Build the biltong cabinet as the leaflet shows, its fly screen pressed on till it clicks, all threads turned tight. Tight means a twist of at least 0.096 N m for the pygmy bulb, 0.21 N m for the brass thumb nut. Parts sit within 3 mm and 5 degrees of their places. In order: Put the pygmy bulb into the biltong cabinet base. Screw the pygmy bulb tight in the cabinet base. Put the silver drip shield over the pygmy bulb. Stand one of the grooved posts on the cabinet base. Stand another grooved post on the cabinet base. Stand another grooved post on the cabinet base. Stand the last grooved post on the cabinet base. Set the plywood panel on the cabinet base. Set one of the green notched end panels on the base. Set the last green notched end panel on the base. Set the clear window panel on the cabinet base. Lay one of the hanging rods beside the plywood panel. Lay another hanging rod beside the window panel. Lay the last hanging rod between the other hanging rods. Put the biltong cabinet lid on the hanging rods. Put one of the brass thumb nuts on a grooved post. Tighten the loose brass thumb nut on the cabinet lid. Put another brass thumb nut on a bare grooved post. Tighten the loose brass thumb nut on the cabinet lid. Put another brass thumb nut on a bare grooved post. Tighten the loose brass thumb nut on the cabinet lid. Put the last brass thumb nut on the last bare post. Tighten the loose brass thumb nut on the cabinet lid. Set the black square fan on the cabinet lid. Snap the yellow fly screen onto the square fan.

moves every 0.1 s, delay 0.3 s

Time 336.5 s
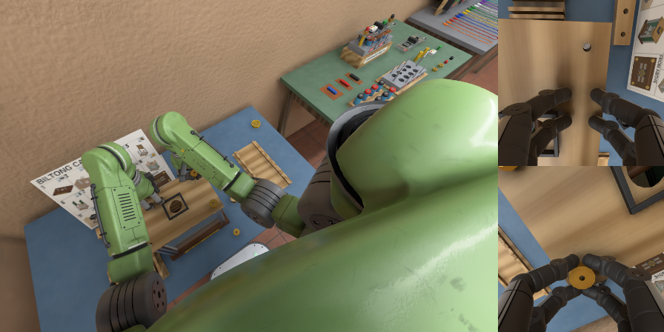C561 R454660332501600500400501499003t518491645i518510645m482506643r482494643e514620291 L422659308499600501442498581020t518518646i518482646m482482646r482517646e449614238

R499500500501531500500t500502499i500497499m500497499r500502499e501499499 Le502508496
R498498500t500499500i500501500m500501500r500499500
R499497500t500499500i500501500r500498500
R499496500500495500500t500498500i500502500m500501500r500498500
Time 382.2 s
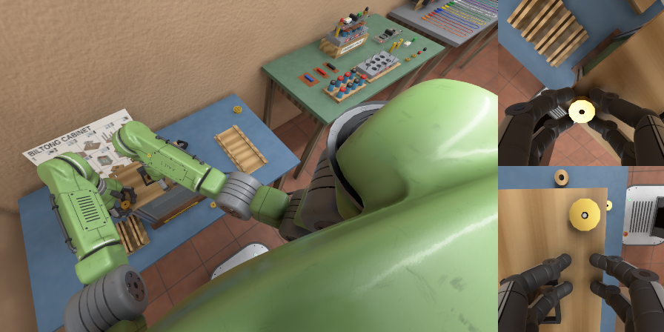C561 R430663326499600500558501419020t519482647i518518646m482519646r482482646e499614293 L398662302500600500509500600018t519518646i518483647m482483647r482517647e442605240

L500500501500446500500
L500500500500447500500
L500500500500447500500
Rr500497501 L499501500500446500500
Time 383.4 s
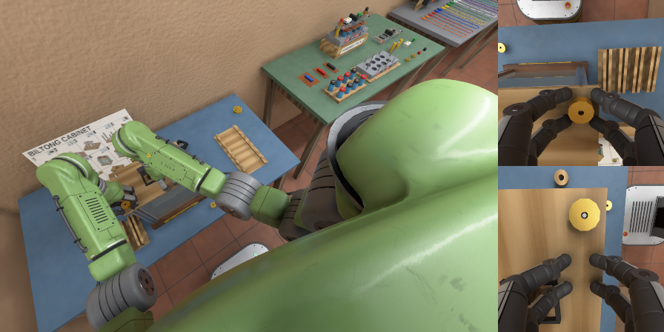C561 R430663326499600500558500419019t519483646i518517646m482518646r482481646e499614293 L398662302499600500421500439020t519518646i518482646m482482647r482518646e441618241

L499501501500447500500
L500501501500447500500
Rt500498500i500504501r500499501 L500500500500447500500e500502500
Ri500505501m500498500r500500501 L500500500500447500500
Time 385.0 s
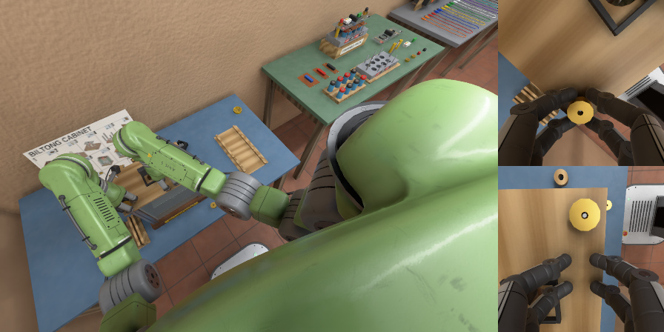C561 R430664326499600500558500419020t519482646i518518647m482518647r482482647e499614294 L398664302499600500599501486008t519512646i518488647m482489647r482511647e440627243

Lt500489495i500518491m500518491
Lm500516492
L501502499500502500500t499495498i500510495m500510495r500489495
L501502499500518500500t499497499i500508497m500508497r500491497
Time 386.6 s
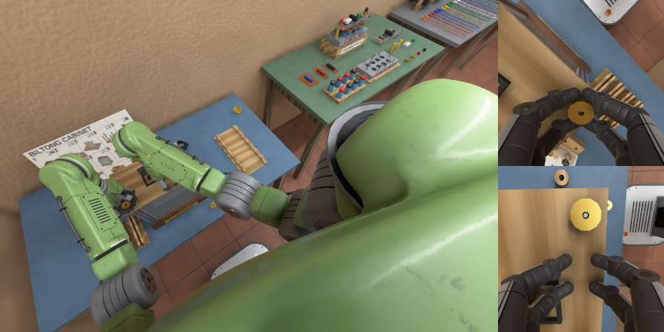C561 R430664326499600500558501418021t519483646i518519646m482517646r482483646e499614293 L398664302499600500469500405000t519508646i518491646m482492646r482509646e441621241

L500503499500555500500t500501500m500501500r500499500
Ri500504503 L500503499500554500500
Rt500500501 L500503499499554500500t500500501i500502500r500498500
L500503499499555500500t499499500i500504499m500502499r500496499
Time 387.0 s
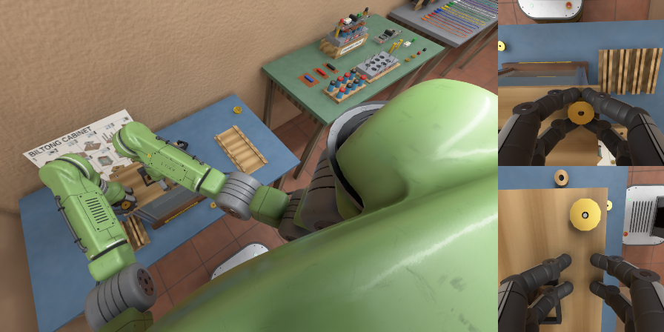C561 R430664326499600500558500418021t519482646i518518646m482518646r482482646e498614293 L398664302499600500411500454001t519508646i518491646m482492646r482509646e441617241

L500503499499555500500
Rm500502501 L500503499500555500500t499501500i500501500m500499500r500501500
L501503499500554500500r500501500
L500503499499555500500
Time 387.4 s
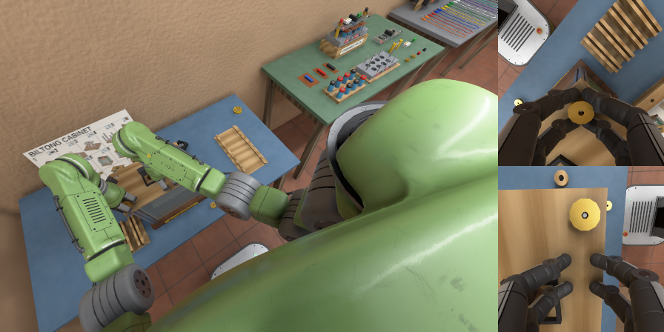C561 R430664326500600500558500418020t519482647i518518647m482517646r482482646e498614294 L398664302500600500405500530000t519508646i518491646m482493646r482508646e442613240

L500503500499555500500r500499500
L500503500500555500500r500498500e501497499
Rt499500500 L500503500500553500500i500502500m500501500e501501499
L500502499499537500500t500501500i500500499m500498500r500500499
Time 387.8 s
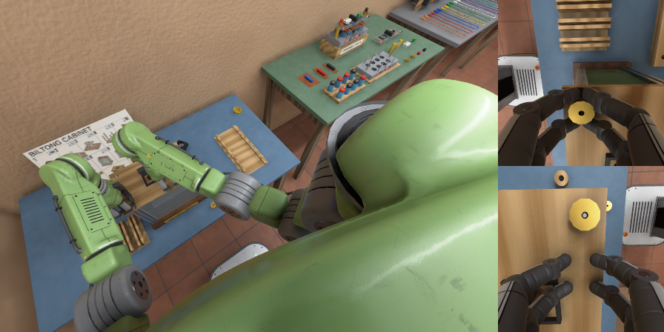C561 R430664326500600500558500418020t519482647i518518647m482517646r482482647e498614294 L398664302500600500454500589001t519508646i518491646m482493646r482509646e442610240

Rm500503501 L500500500499516500500t500506500i500495500m500494500r500505500
Rr500498501 L500498500500504500500t500509501i500491501m500490501r500508501
L500497500500500500500t500509501i500491501m500490501r500508501
Rt500499500i500504502 L500497500500483500500t500506501m500492501r500506501
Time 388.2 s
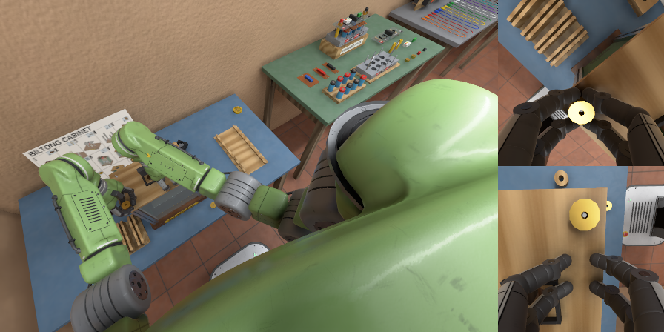C561 R430663326500600500558500418020t518482647i518518647m482517646r482482646e498614294 L398664302500600500513500599002t519509646i518491646m482492646r482509646e442609240

L501499500500462500500t500502500m500497500r500503500
L501500500501450500500r500501500
Rt501499500 L500500500500446500500
L500500500500446500500
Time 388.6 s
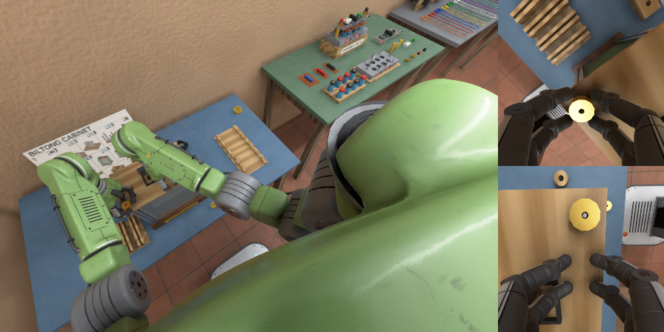C561 R430663326500600500558500418020t518482647i518518647m482518646r482482646e498614294 L398663302500600500497500600020t519518647i518482647m482482647r482518647e442609240

L500500500500447500500
Rm500503501 L500500500500447500500
L500500500500446500500
Rr500497502 L500500500500446500500
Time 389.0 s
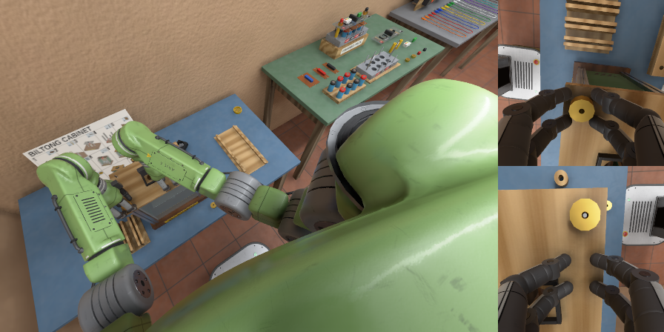C561 R430663326500600500558500418021t519481647i518518647m482518646r482482646e499614294 L398663302499600500428500569021t519518647i518482647m482482646r482518647e442613240

Rt500501500m500504502 L500501500500447500500
L500500500500447500500
L501500500501447500500
L500500500501446500500
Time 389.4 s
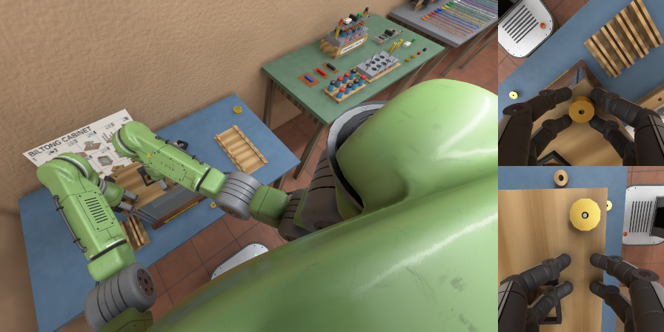C561 R430663326500600500558500418021t519481647i518518647m482518646r482482647e498614294 L398663302500600500400500497021t519518647i518482647m482482646r482518647e442617241

L500500500500447500500
Rr500496501 L500500500500447500500
Rm500504501 L500500500500447500500
Ri500503502 L500500500500447500500e499502501
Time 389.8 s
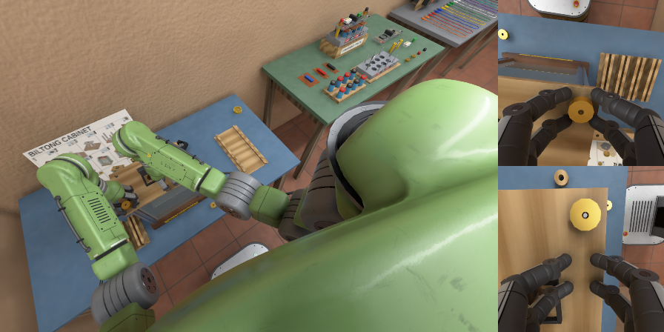C561 R430663326499600500558500418020t519482646i518519647m482518647r482483647e499614293 L398663302499600500431500428021t519518647i518482647m482482646r482518647e441621241

L500500500500446500500
L500500500501446500500e500500500
L500500500501447500500e500498499
Rt499499500 L501500500500447500500
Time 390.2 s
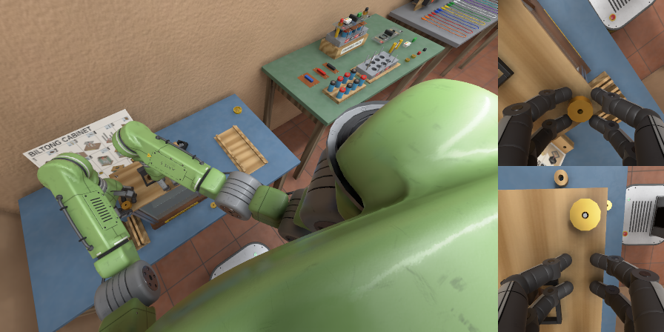C561 R430664326500600500558500418020t519482646i518518647m482518646r482482646e499614293 L398663302499600500502500400021t519518647i518482647m482482646r482518647e441624242

L500500500500447500500e500500500
Rr500496502 L500500500501447500500
L500500500501448500500t500498500i500502500m500501500r500498500
Rt501500500 L500500500500464500500t500495500i500505500m500505500r500495500
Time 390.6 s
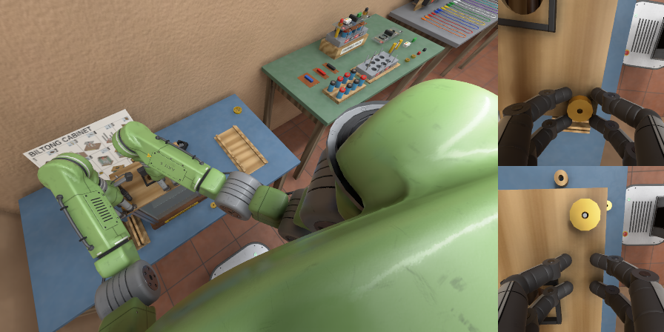C561 R430664326500600500558500418020t518482646i518518647m482518646r482482646e498614294 L398663302499600500572500431021t519518647i518482647m482482646r482518647e440624242

L500501500500485500500i500505500
L500502500500497500500t500495500i500505500m500505500r500495500
Rm500504502r500495502 L501503500t500496500i500505500m500505500r500495500
L501503500t500497499i500504499m500504499r500496499
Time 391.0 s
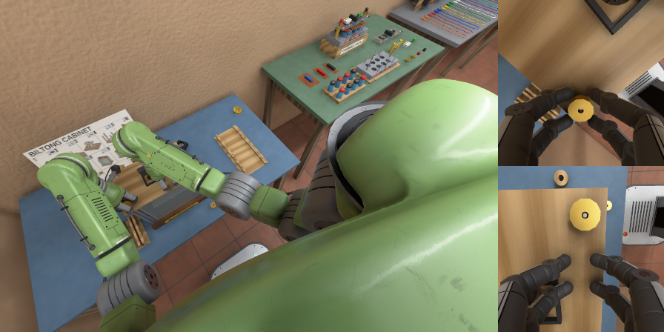C561 R430664326500600500558500418021t518482646i518518647m482518646r482482647e499614293 L398663302500600500599500485015t519515647i518484647m482484647r482515647e440626243

L500503500t500493497i500511496m500511496r500489496
L500504500t500488495i500518492m500517492r500483492
Ri500503502m500505502 Lt500487494i500519491m500518491r500482491
hold
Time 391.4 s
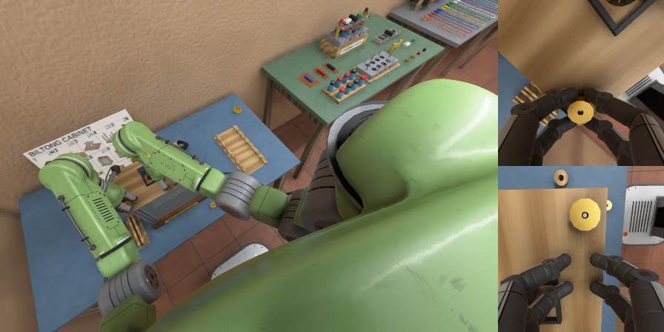C561 R430664326500600500558500418021t519482646i518518647m482518647r482482647e498614294 L398664302499600500599501486006t519511646i518489646m482489646r482510646e440626243

Lt499492497i500515493m500514494r500485493
L501501499500502500500t499494497i500513494m500511495r500488494
L501501499500518500500t499495498i500512495m500510496r500488495
L501501500499539500500t499496499i500510497m500508497r500491497
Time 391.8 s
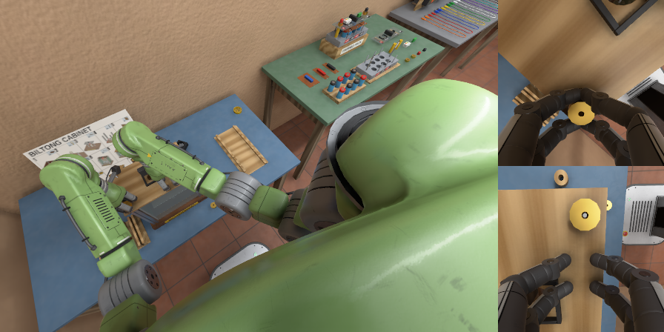C561 R430664326500600500558500418021t519482646i518518647m482518647r482482647e499614294 L398664302499600500599501486000t519505644i518494644m482495644r482506644e440627243

L501501500499551500500t499498499i500508497m500506498r500493497
L501502500499554499500t499499500i500506498m500504499r500494498
L501502499499554499500t499500500i500504499m500503499r500496499
L501502499500554500500t499501500i500502499m500501499r500498499e502490497
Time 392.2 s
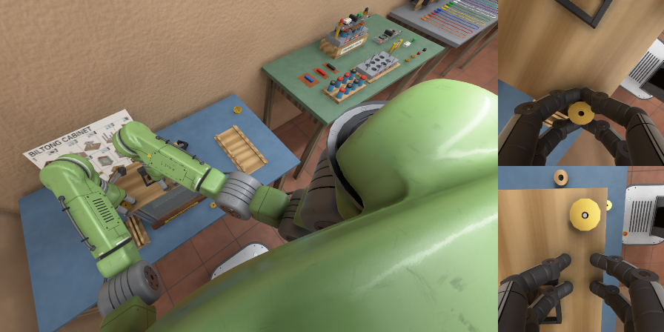C561 R430664326500600500558500418021t519482646i518518647m482518647r482482647e499614294 L398664302499600500587501451000t519505645i518494645m482495645r482507645e440626242

L501502500500554500500i500501500m500501500r500498500
L501503499499555500500t499503501i500499501m500498501r500501501
L500502499499555500500
Rr500495501 L500503499499554500500
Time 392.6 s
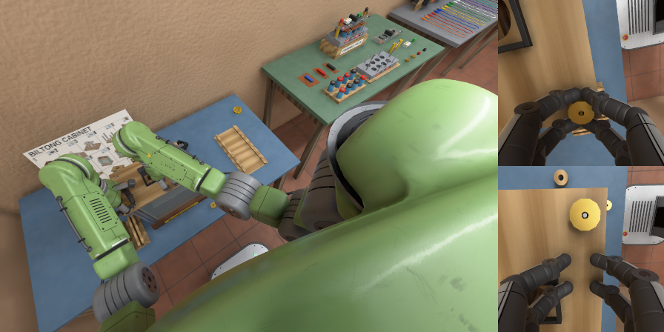C561 R430664326500600500558500418021t519482646i518518647m482518647r482482647e499614293 L398664302499600501528501404000t519506645i518493645m482493645r482508646e441622241

Rm500506501 L500503500499554500500
L501503499499555500500
Rm500506502 L500503499500555500500
Rr500495502 L500503500500555500500
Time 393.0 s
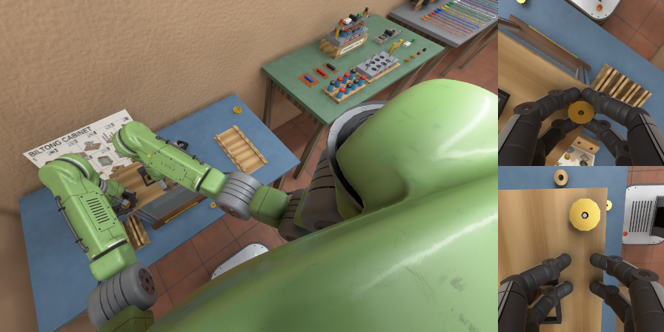C561 R430664326500600500558500418021t519482646i518518647m482518647r482482647e498614294 L398664302500600500452500412000t519508646i518491646m482493646r482509646e441619241

Rt499501500 L500503499499554500500e502489498
L500503499499554500500
L500503500500555500500
Ri500504502 L500503499500555500500
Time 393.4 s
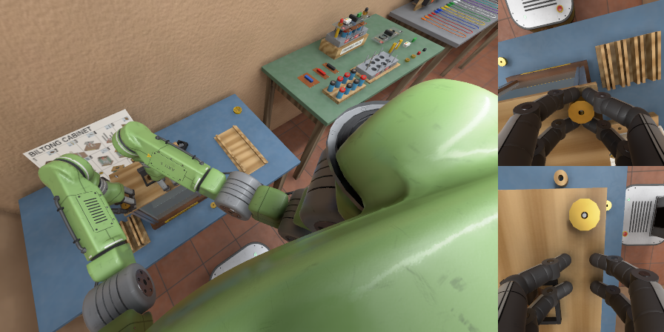C561 R430664326500600500558500418020t519482646i518518646m482518646r482481646e498614294 L398664302500600501404500472001t519508646i518491646m482493646r482509646e442616240

Rr500496502 L500503499499554500500
Rt500499500 L500503500499554500500
L500503500500555500500
L500503499500555500500e501499498
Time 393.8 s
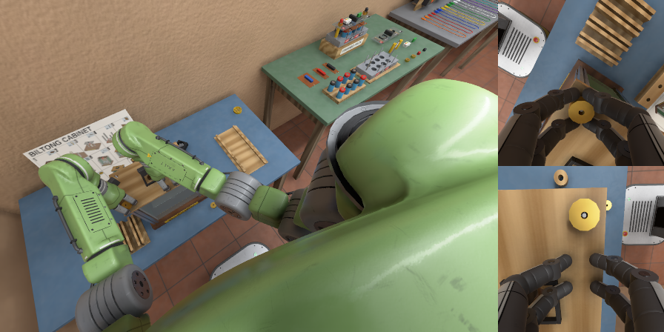C561 R430664326500600500558500418019t518483646i518518646m482518646r482481646e498614294 L398664302500600500412500548002t519509646i518491646m482492646r482509647e442611240

L500503499500555500500e501503499
Ri500504502 L500503500499553500500
Rm500504502e502503499 L500502500499537500500t500502500i500499500m500498500r500501500e500501500
L500501500500516500500t500506500i500495500m500494500r500505500
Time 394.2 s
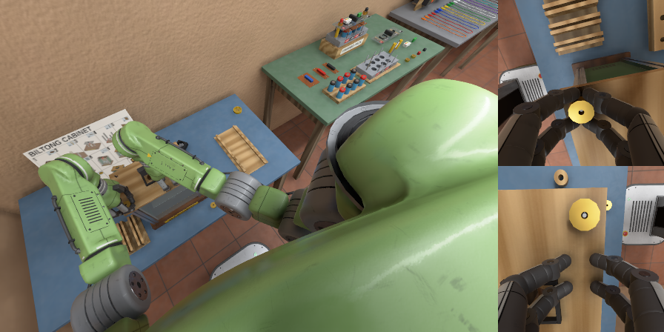C561 R430663326499600500558500418020t518482646i518518646m482519647r482482647e498614294 L398663302500600501472499596002t519509646i518491646m482492646r482509646e442608240

L500499500500504500500t500509501i500492500m500491501r500508500
L500497500500499500500i500491501m500491501r500509501
L500497500500483500500t500505500i500494500m500493500
L500499500500462500500t500502500m500497500r500503500
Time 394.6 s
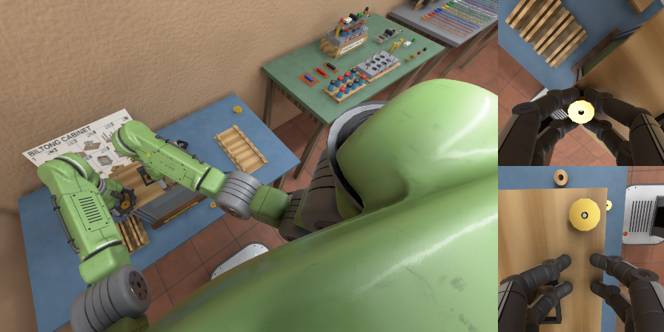C561 R430663326499600500558500418021t518482646i518518647m482519647r482482647e499613294 L398663302500600500514500599007t519512646i518489646m482490646r482511646e442609240

L500500500500450500500r500501500
L500500500500447500500
L500500500500446500500
Ri500505502m500503502r500496502 L500500500500446500500
